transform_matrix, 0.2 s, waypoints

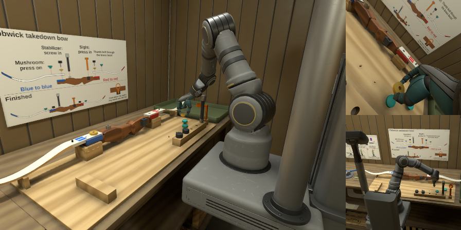R 420 -270 103, 0 0 -100, 100 4 0, 13, tips 12 22 104, 14 57 106, 6 38 53. Base. Camera -30 578 388, 50 -82 -29, -85 -53 3
matrix: -0.043 0.999 -0.001 0.420 0.999 0.043 0.001 -0.270 0.001 -0.001 -1.000 0.103; gripper: 0.013; thumb: 0.012 0.022 0.104; index: 0.014 0.057 0.106; middle: 0.006 0.038 0.053
base: 0.000 0.000 0.000

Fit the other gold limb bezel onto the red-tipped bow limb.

matrix: -0.087 0.996 -0.001 0.484 0.996 0.087 0.001 -0.241 0.001 -0.001 -1.000 0.115; gripper: 0.001; thumb: 0.015 0.042 0.098; index: 0.016 0.035 0.098; middle: 0.006 0.037 0.053
